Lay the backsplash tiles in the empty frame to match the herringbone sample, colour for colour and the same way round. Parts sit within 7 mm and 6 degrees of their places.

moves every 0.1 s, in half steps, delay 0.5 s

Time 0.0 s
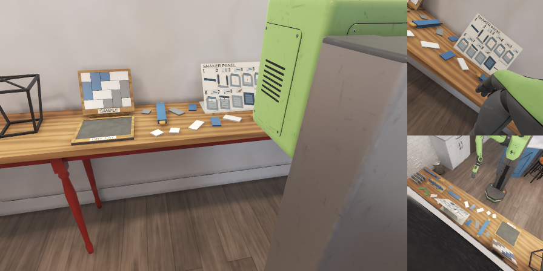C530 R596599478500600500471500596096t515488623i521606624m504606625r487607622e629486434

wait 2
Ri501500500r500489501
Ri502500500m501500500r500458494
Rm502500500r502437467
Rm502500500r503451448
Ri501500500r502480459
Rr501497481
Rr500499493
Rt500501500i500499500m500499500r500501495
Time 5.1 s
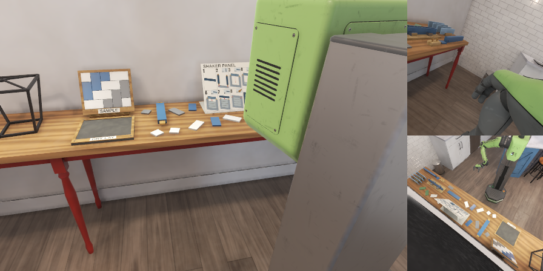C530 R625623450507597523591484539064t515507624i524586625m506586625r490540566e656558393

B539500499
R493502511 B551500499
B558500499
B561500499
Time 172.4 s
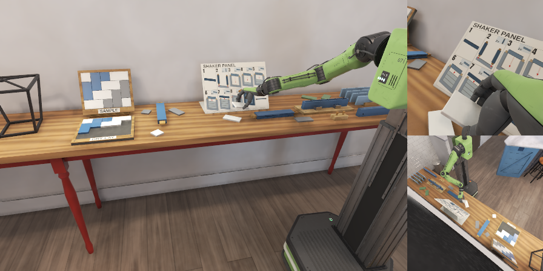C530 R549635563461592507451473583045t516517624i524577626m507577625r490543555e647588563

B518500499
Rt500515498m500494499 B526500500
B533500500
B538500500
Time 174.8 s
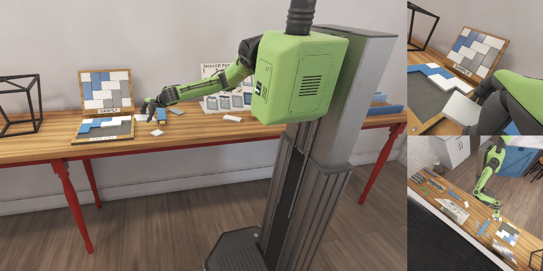C530 R424634520460592504446473579045t515517625i524577626m507577626r490543555e522587526

B542500500
B537500500
B531500500
B524500500
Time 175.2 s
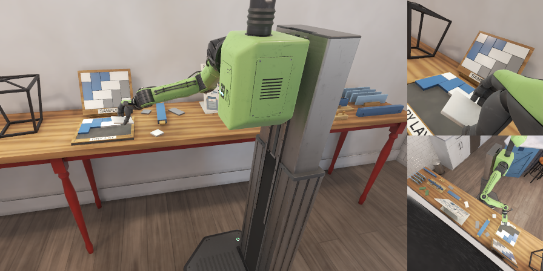C530 R400634513460592504446473579045t516517625i524577626m506577626r490543555e498587519

B517500500
B510500500
B505500498
B505500491
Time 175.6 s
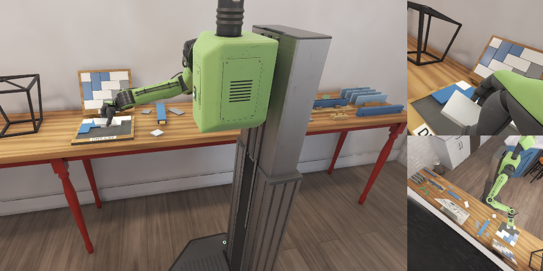C530 R383634508460592504446473579045t516517625i524577626m506577626r490543555e482587515

B509500483
B509500481
hold
hold
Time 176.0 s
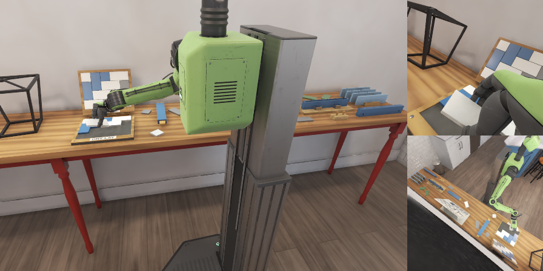C530 R376634506460592504446473579045t516517625i524577626m506577626r490543555e478588514

hold
R498506501498514494500t500514498 B500500500
R490520503496526485500
R486526502494528481500
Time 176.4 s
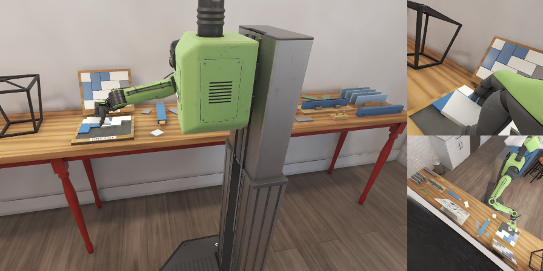C530 R378635511460592506449473582045t516517625i524577626m506577626r490543555e479587515

R488522502493526477500
R491520505492526475500
R491522505491524474500
R488524505490520472500
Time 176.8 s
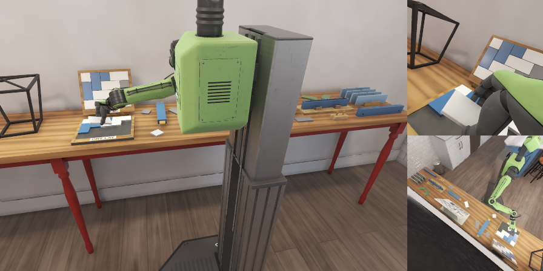C530 R378635512463593508454475585045t516517625i524577626m506577626r490543555e476593510

R488522505490514472500
R494510502493508482500
hold
R503498500
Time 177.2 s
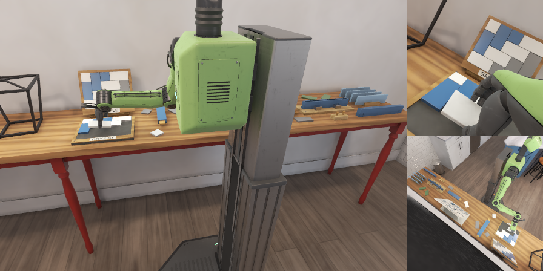C530 R376641513481598508469486594045t516517625i524577626m506577626r490543555e465601498

hold
hold
hold
R498510501
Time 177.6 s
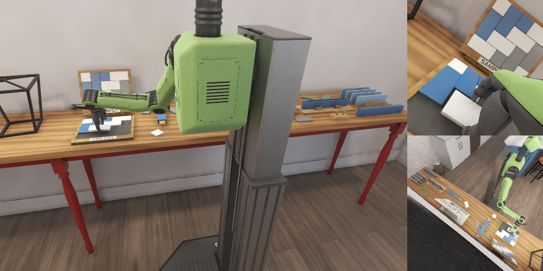C530 R374645513498600503476497597045t516517625i524577626m506577626r490543555e456601492

R497522500497498500500
R496522498
R496514498
R496508498498500501500
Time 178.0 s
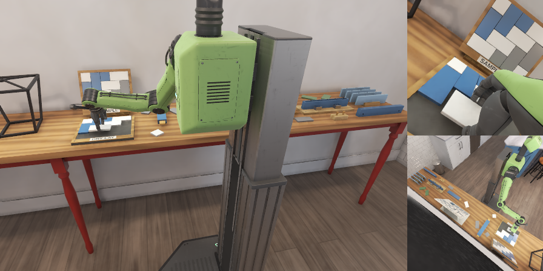C530 R375645513498600503476496597045t516517625i524577626m506577626r490543555e457601492

R496504498
hold
hold
hold
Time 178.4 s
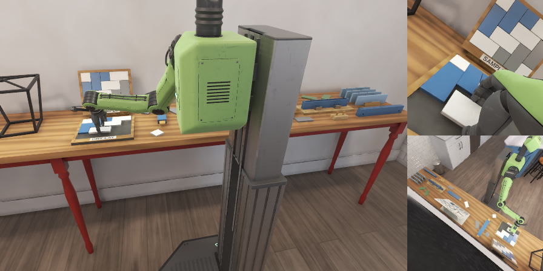C530 R374649513498600502475498597045t516517625i524577626m506577626r490543555e456602491

R500502500t500507499i499496499m500497499
Rt499500500i500499500m500499500
R499500498500496503500t500499500i500502500m500502500
R499500498504492507500t500498500i500503500m500503500
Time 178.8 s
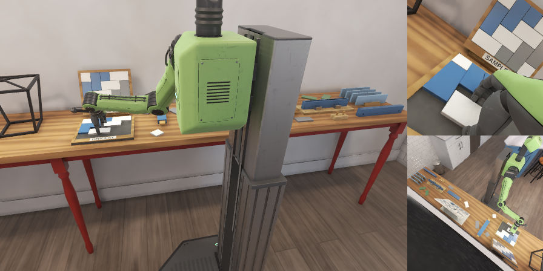C530 R373650513497600501475498597046t516517625i523577625m506577626r490543555e456602490

R499496498505486512500t500497500i500504500m500504500
R497496497506482516500t500495500i500504500m500504500r500499503
R497496497506480516500t500497500i500502500r500498506
R497496497506480516500r500498507
R496496495504480517500r500499506
R497498497503482516500m500500499r500499504
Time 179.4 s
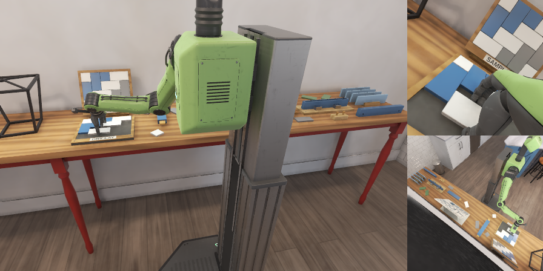C530 R373650513492600503470495595052t515514625i523581625m506580626r490543555e459603492

R498498510502492509500r500500503
R495498522501504504500
R494500526500510500500
R497500524502508499500t500501500
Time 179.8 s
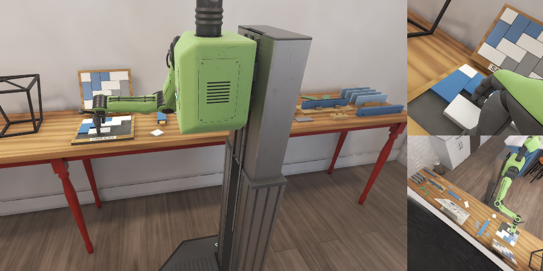C530 R372649512480598504457487589057t515511625i523583625m506583626r490540563e467602497

R499500514502506499500
R501498507500504500500
R501492502499510496500
R501482502498518488500
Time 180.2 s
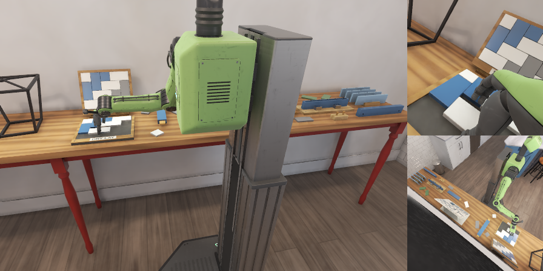C530 R371648516476597505457484589057t515510625i523583625m506583625r490540566e467601499

R503478497497522484500
R505478493497520484500
R505486496497512490500
R503494500499504496500
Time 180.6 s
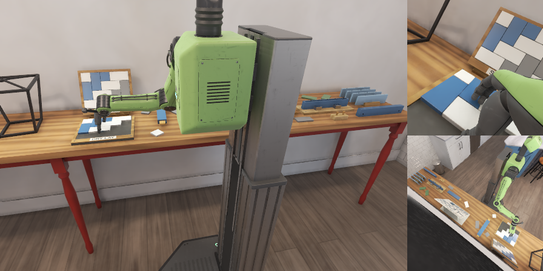C530 R371648518478597506462485591057t515511625i523583625m506583625r490540566e466601499

hold
R500500500
hold
hold
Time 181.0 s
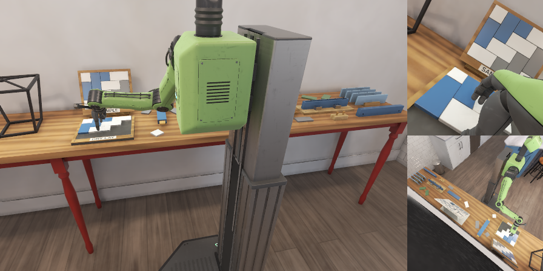C530 R372644517488599506473491596057t515511625i523583625m506583625r490540566e459600495

R500500500
R500500503
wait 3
R520488486504498507500t500496500i500504500m500504500
R539478472506496516500
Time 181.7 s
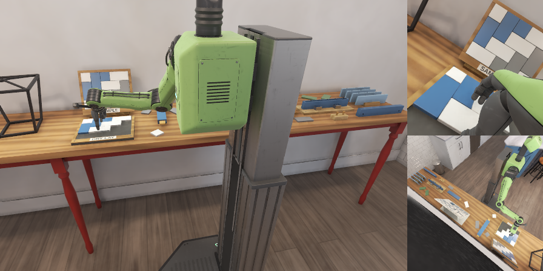C530 R372644518489599506473491596057t515511625i523583625m506583625r490540566e459600495

R554470462507492520500
R557466459506488519500
R559466455506484519500
R561466454504480517500
R559466452502478514500
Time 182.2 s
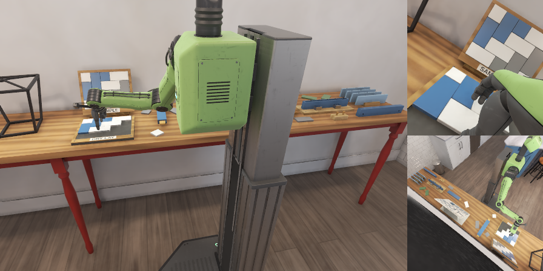C530 R374643516485599508472488595061t515509625i523585625m506585625r490540566e465600499

R552470456501478510500
R532484473500486506500
R511496488
hold
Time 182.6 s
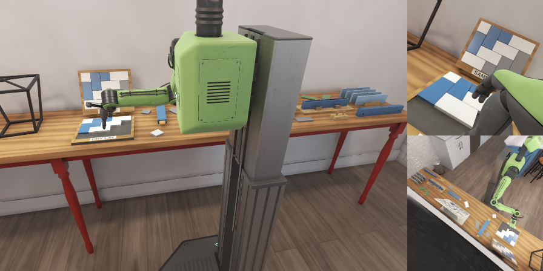C530 R386635507470595510465479592064t515507625i523586625m506587625r490540566e480592511

hold
B499500501
B495500509
R500500500 B488500522
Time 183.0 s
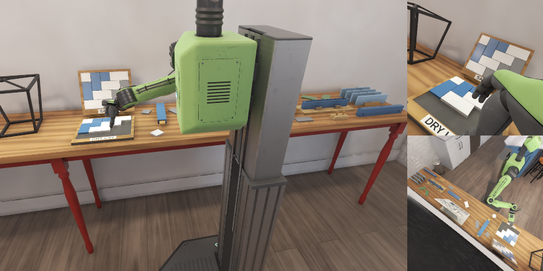C530 R395629500462592506456476586064t515507625i523586625m506587625r490540566e484582519

B485500530
R502498499 B488500523
R500500500 B491500509
B483500500
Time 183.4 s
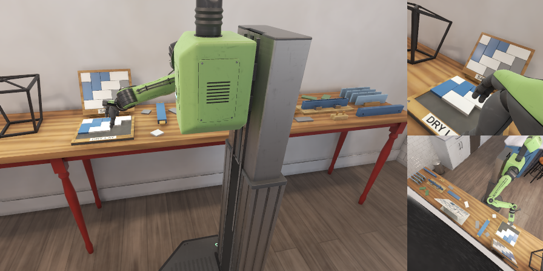C530 R395630500462593506456476586064t515507625i523586625m506587625r490540566e484582518

B469500498
B457500499
B455500500
B462500500
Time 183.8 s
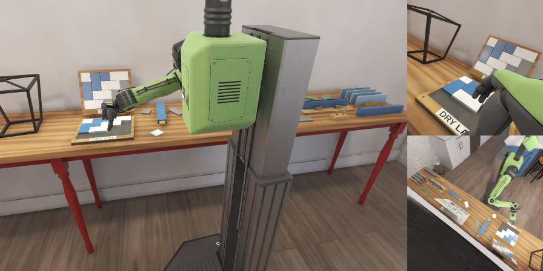C530 R394629492462592503450476583064t515507625i523586625m506587625r490540566e482583517

B477500500
B491500497
B495500489
B490500476
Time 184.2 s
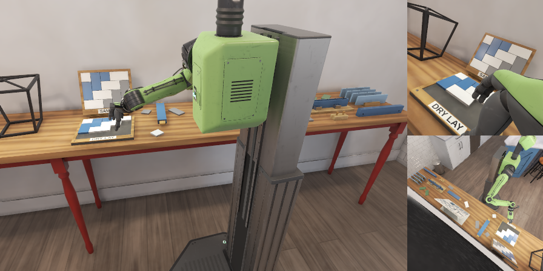C530 R407630497462593503450476583064t515507625i523586625m506587625r490540566e498583522

R507498502 B482501462
B475501450
B470502442
R503498500 B466502435
